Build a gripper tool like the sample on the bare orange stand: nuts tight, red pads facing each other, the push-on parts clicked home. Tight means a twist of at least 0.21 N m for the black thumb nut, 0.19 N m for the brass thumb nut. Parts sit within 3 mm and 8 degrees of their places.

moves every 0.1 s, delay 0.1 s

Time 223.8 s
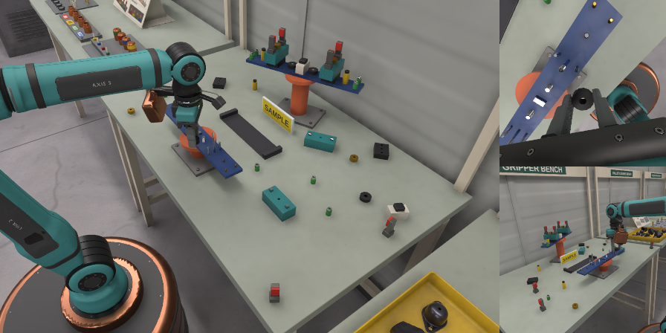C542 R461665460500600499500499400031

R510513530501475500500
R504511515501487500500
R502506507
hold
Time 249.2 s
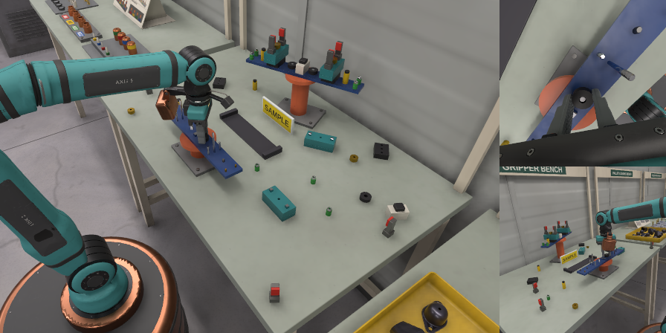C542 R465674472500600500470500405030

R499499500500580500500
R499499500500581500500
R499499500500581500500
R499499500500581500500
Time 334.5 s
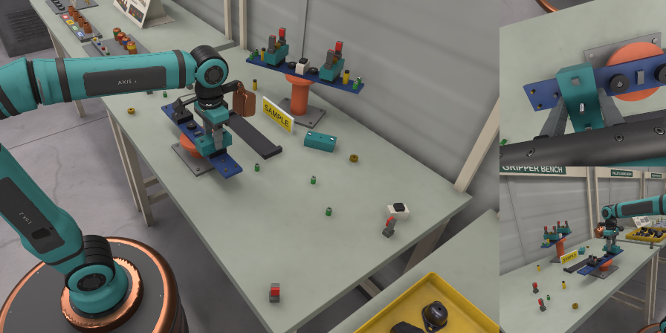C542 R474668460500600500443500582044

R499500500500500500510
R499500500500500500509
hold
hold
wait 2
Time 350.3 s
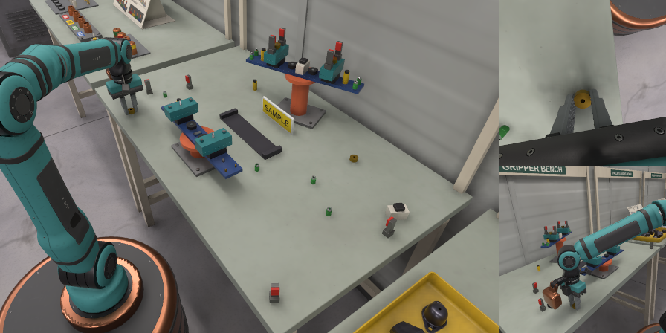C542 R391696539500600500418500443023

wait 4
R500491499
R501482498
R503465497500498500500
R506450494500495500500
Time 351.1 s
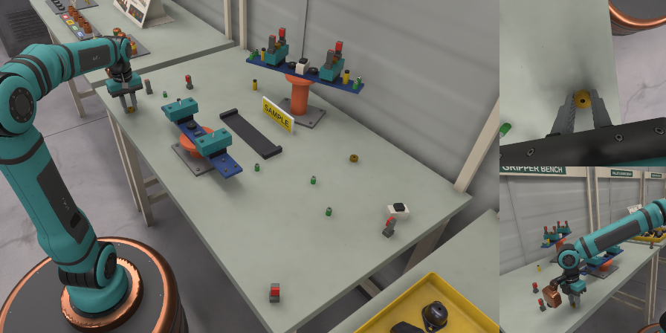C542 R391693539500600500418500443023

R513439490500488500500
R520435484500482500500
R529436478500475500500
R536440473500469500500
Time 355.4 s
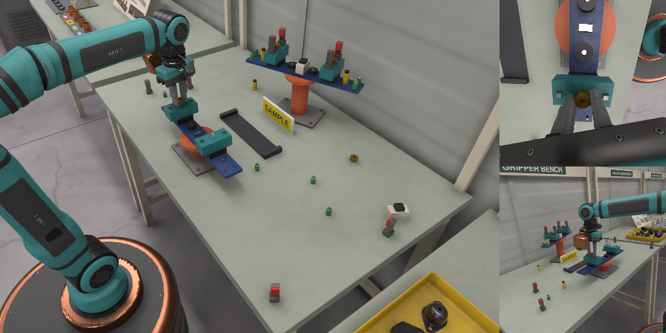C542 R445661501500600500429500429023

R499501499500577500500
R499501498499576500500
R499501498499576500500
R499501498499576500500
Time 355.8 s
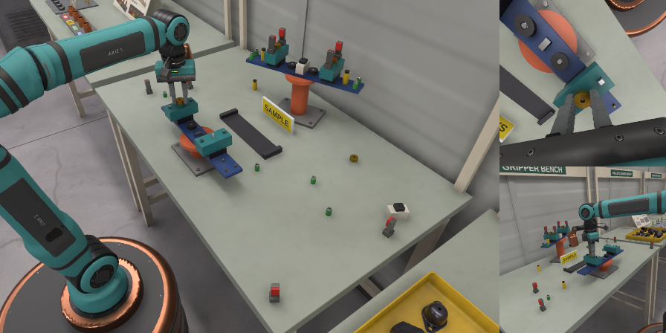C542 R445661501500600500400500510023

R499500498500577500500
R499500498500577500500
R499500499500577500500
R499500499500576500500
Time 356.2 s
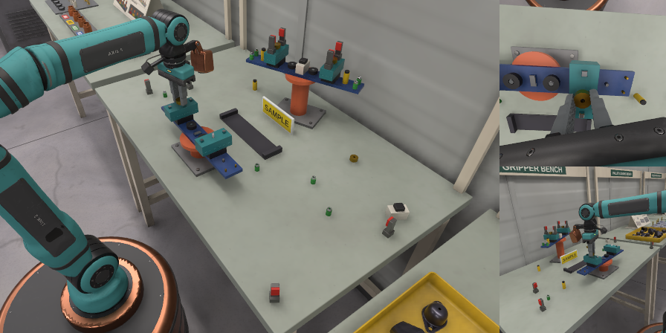C542 R445661501500600500429500571023

R499500499500576500500
R498500499500576500500
R498500499500577500500
R498500499500577500500
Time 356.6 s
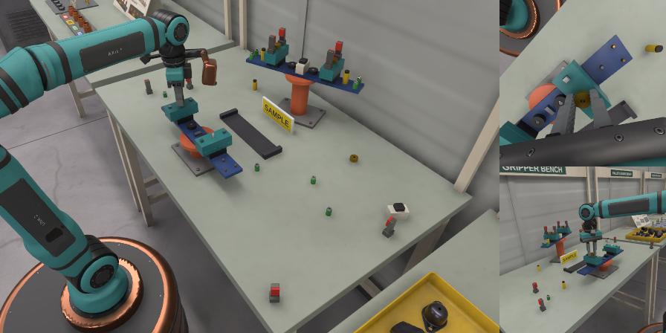C542 R446661501500600500499500600023

R498500499500577501500
R498500499500576501500
R499500499500576500500
R499500500500576500500
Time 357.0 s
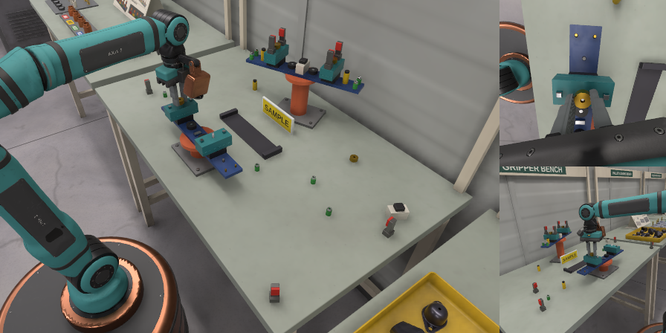C542 R445661501500600500570500571023

R499500500500576500500
R499500500500577500500
R499500500500573500500
R499500500500555500500
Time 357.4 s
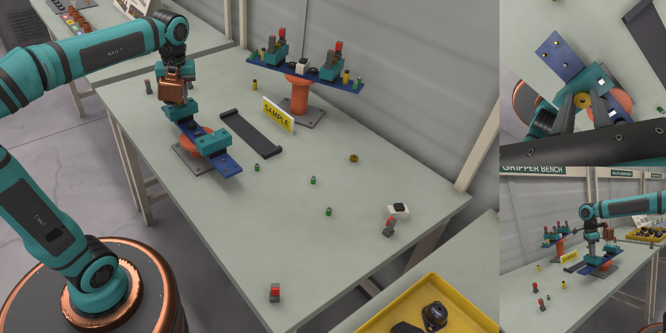C542 R445661501500600500600500501023

hold
R499500500500515500500
hold
hold
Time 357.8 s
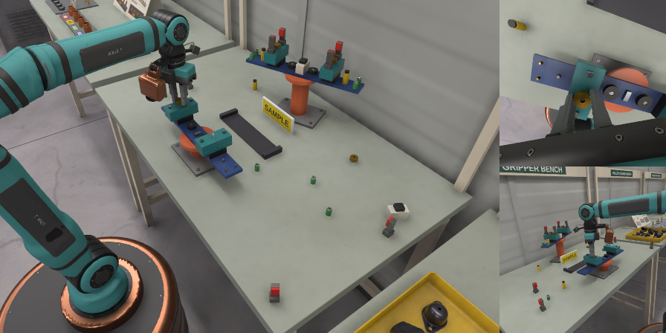C542 R445661501500600500590500456023

hold
hold
R499500500500500500510
R499500500500500500509
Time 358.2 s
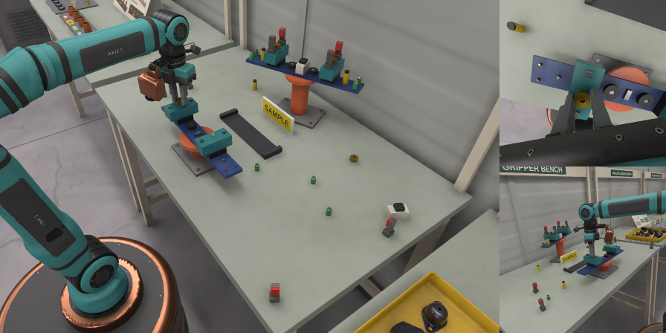C542 R445661501500600500589500455023

hold
hold
R499499499501496500500
R500499499501477500500
R500499499500454500500
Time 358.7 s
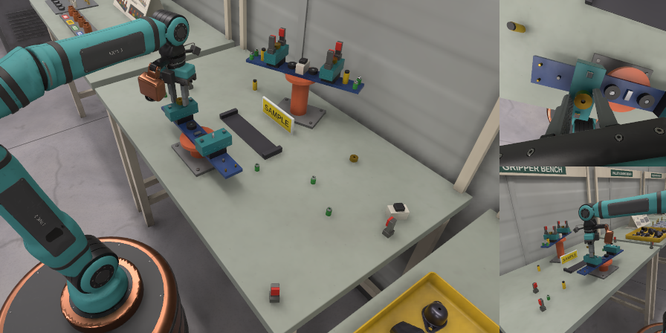C542 R445661501500600500589500455032

R500499499500435500500
R499499499500425500500
R499499499500421500500
R499499499500420500500
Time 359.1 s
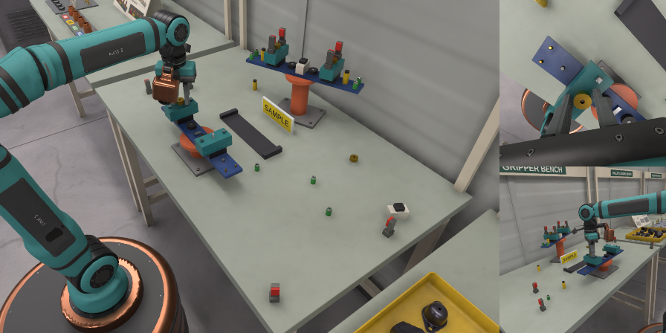C542 R445661501500600500600500507032

R499499499500419500500
R499499500500419500500
R499499499501419500500
R499498499501419500500
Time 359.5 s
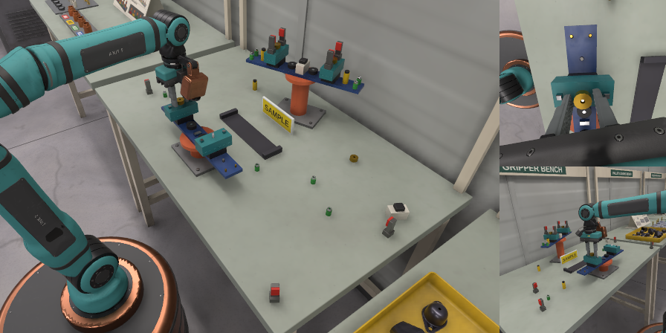C542 R445661501499600500563501578032

R499499499501419500500
R499499499501419500500
R499499500501420500500
R499499499500420500500
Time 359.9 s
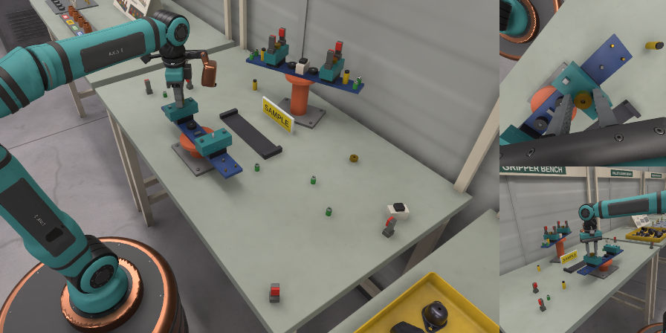C542 R445661501499600500484500599032

R499499499500420500500
R499499499500419500500
R500499499501419500500
R500499499501419500500
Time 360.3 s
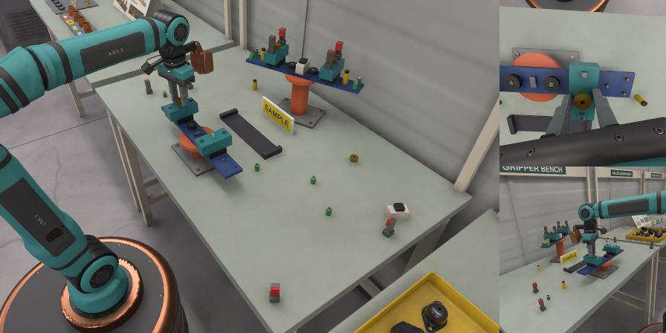C542 R445661501500600499411500546032

R500499499501419500500
R499499499500419500500
R499499500500419500500
R499499500500419500500
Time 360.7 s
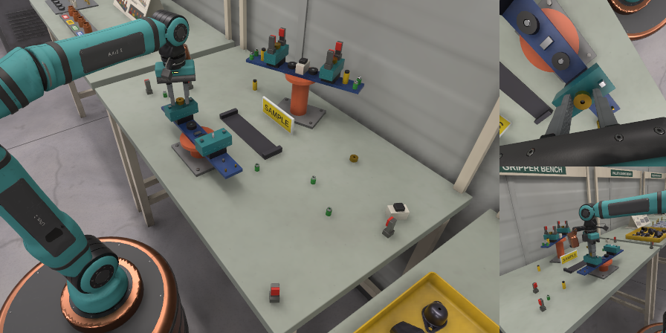C542 R445661501500600500403500475032

R500499500500419500500
R500499499500419500500
R500499499500420500500
R499499499500420500500
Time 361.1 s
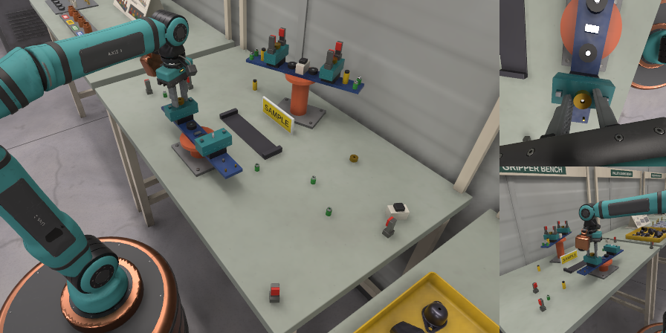C542 R445661501500600500454500411032

R499499499499420500500
R499499499499423500500
R499499499499442500500
R499499500500465500500
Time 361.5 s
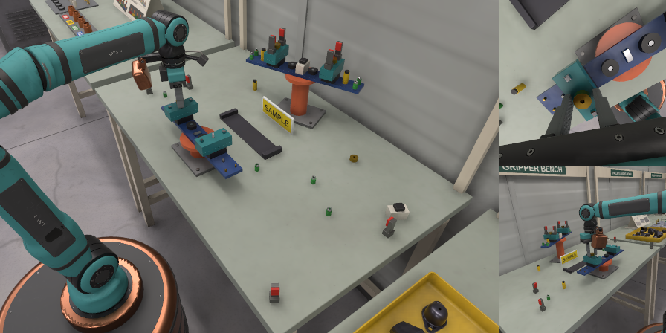C542 R445661501500600500542500409032

hold
R499499500500495500468
hold
hold
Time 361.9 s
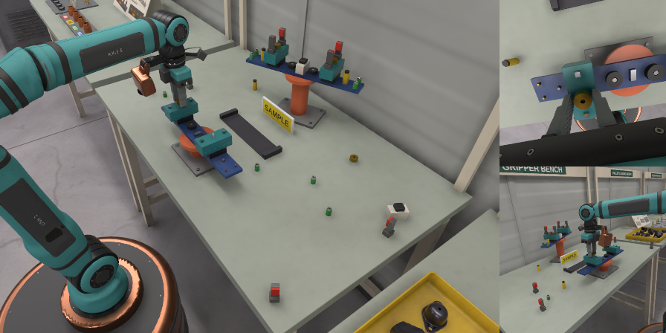C542 R445661501500600500560500420025

hold
R499499499500504500500
R499499499500523500500
R499499499500546500500
R499499499500565500500
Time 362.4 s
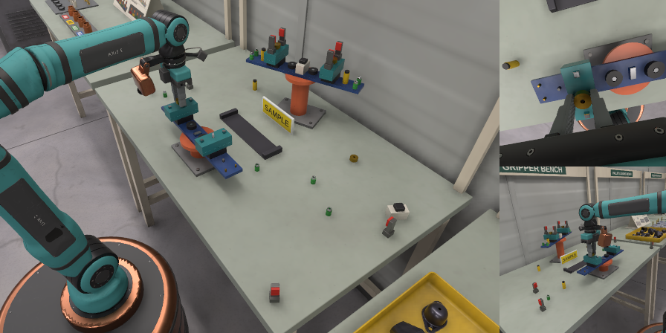C542 R445661501500600500547500412025

R499499499500575500500
R499499499500578500500
R499498499500580500500
R499498499500581500500
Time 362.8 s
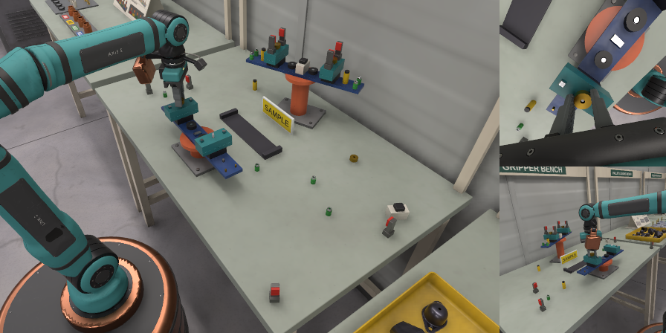C542 R445661501500600500471500404025

R499498499500581500500
R499498499500581500500
R499498499500581500500
R499498499500581500500
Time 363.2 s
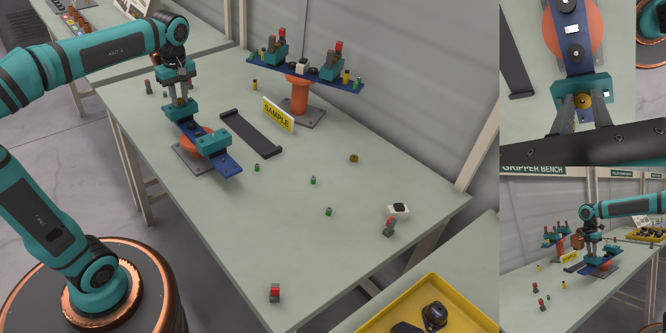C542 R445661501500600500414500448025

R499498499500581500500
R499498499500581500500
R499498499500581500500
R499498499500581500500
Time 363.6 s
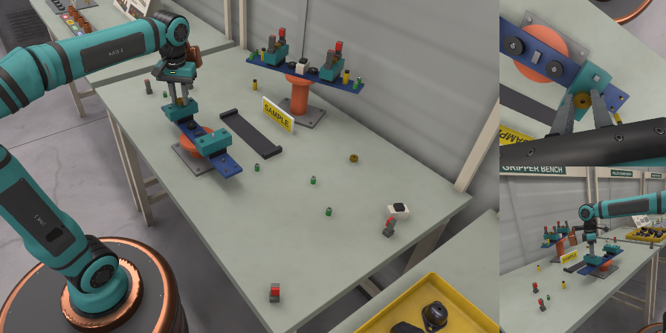C542 R445661501500600500404500529025

R499498499500581500500
R499498499500580500500
R499498499500580500500
R499498499500581500500
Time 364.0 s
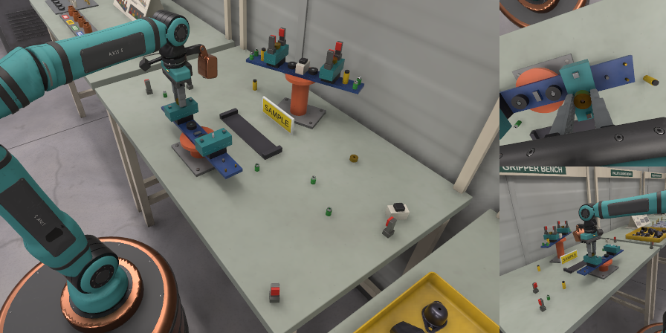C542 R445661501500600500466500594025

R499498499500581500500
R499498499500581500500
R499498499500581500500
R499498499500581500500
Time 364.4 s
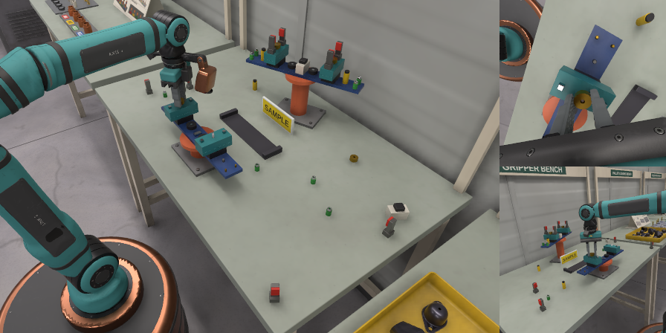C542 R445661501500600500538500593025

R499498499500581500500
R499498499500581500500
R499498499500581500500
R499498499500581500500
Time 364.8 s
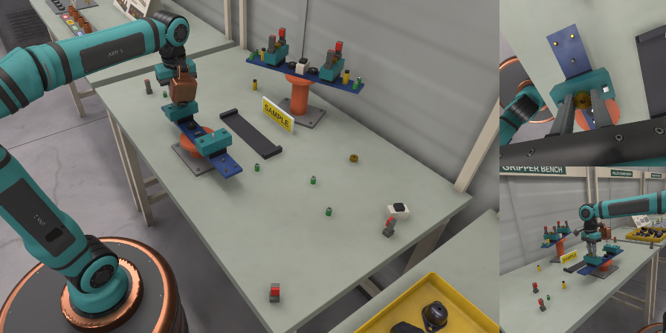C542 R445661501500600500597500524025

R499498500500577500500
R499498500500557500500
R499498500500535500500
hold
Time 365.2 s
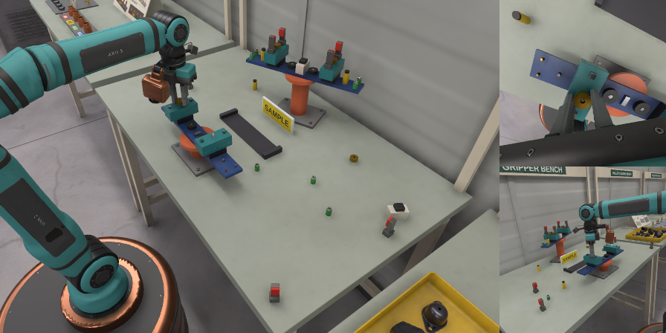C542 R445661501500600500593500462025

hold
hold
hold
hold
R499498499500500500510
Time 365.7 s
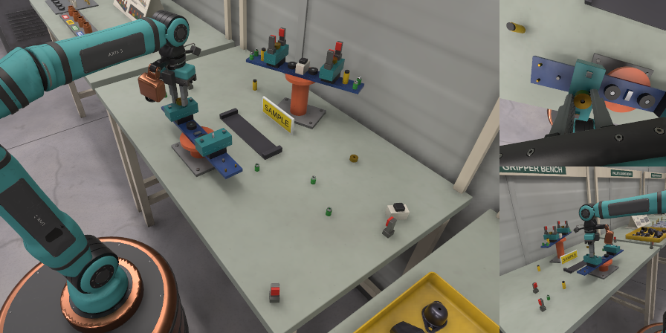C542 R445661501500600500589500454025

R499498499500500500507
R499498499
hold
R500499499500496500500
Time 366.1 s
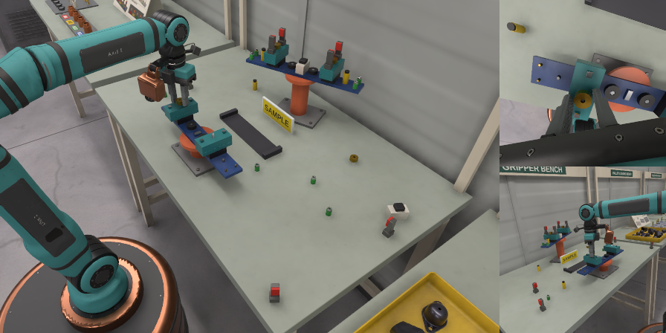C542 R445661501500600500589500454032

R500499500500476500500
R499499500500454500500
R499499500500435500500
R499499499500425500500
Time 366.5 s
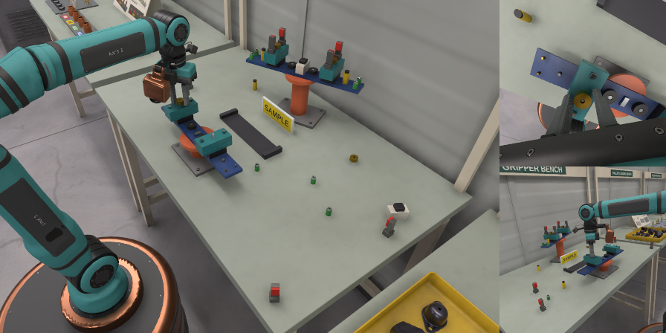C542 R445661501500600500597500478032

R499499499500421500500
R499499499500419500500
R499499499500419500500
R499499499501419500500
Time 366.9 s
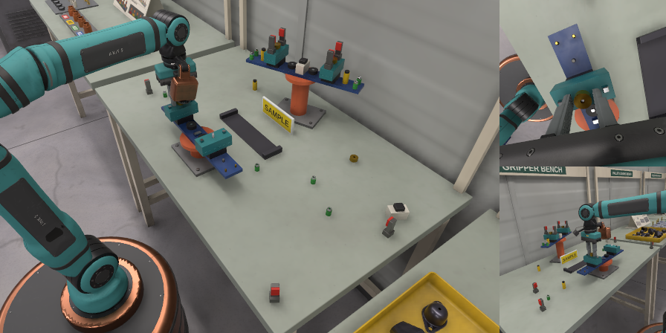C542 R445661501499600500584501555032

R499499499501419500500
R499499499501419500500
R499499499501419499500
R499499499501419499500
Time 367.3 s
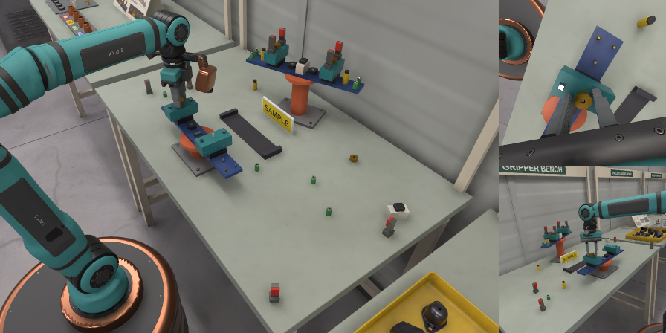C542 R445661501499600500505500600032

R499499499500419500500
R500499499500420500500
R500499500500420500500
R500499499501420500500
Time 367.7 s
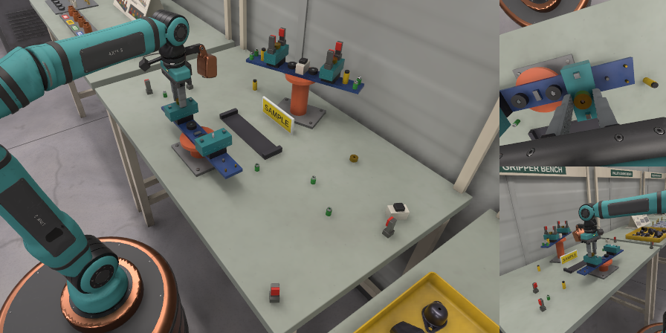C542 R445661501500600499437500578032

R499498499501419500500
R499499499500419500500
R499499499500419500500
R499499500500419500500
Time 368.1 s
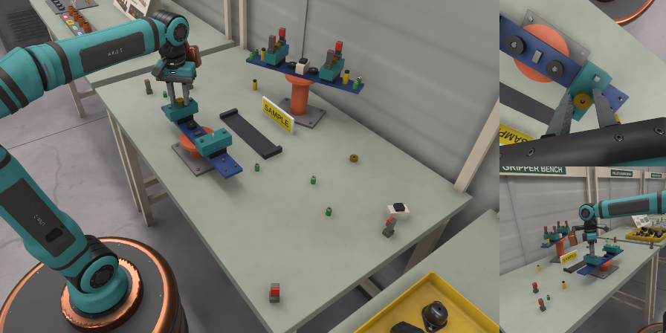C542 R445661501500600500400500506032

R500499499500419500500
R500499499500419500500
R500499499500419500500
R499499499500419501500
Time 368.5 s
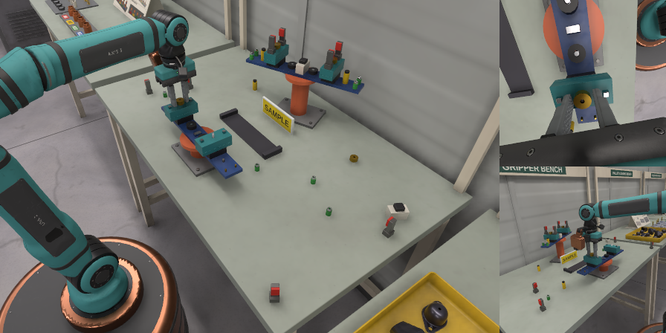C542 R445661501501600500429500430032

R499499500500419501500
R499499500500420500500
R499499500500420500500
R499499499500423500500
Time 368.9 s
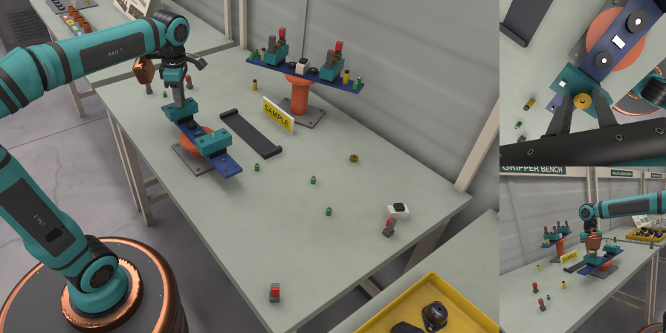C542 R445661501500600500514500401032

R499499499500442500500
hold
hold
R500499499500495500468
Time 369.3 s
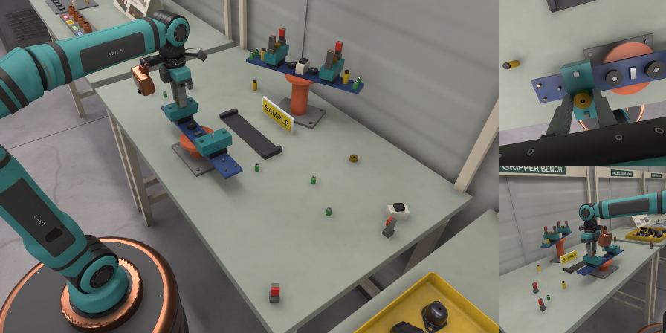C542 R445661501500600500559501420032

hold
hold
hold
R499499499500504499500
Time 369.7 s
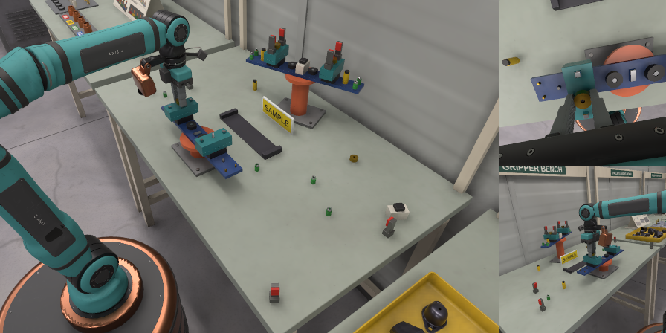C542 R445661501500600500561501420024

R499499499500523499500
R499499499499546500500
R499499499499565500500
R499499499500575500500
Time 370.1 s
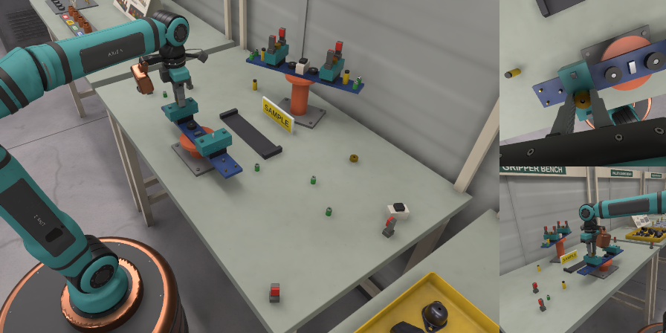C542 R445661501500600500539500408023

R499499499500579500500
R499499499500580500500
R499499499500581500500
R499499499500581500500
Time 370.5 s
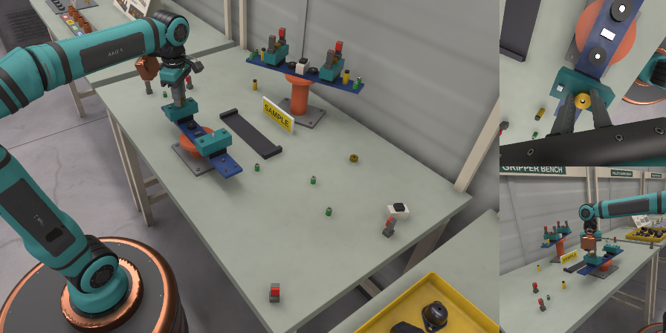C542 R445661501500600500461500408023

R499498499500581500500
R499498499500581500500
R499498499500581500500
R499498499500581500500
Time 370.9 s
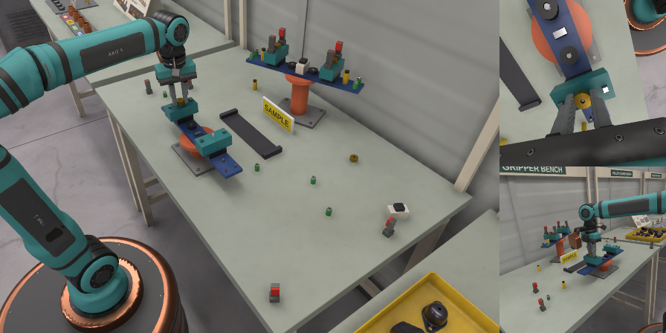C542 R445661501500600500403500477023

R499498499500580500500
R499498499500580500500
R499498499500581500500
R499498499500581500500
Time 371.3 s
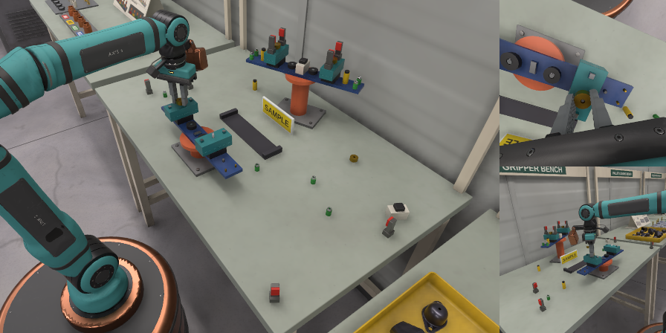C542 R445661501500600500417500556023

R499498499500581500500
R499498499500581500500
R499498499500581500500
R499498499500581500500
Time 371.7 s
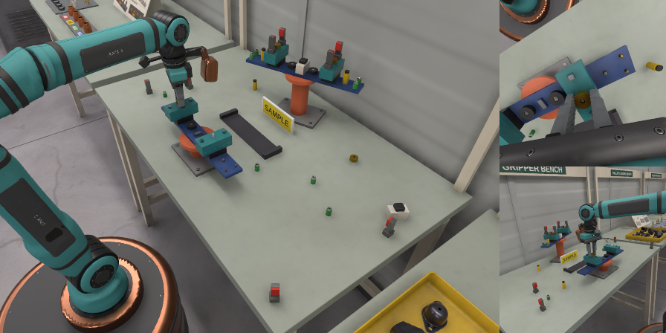C542 R445661501500600500476500597023

R499498499500581500500
R499498499500581500500
R499498499500581500500
R499498499500581500500
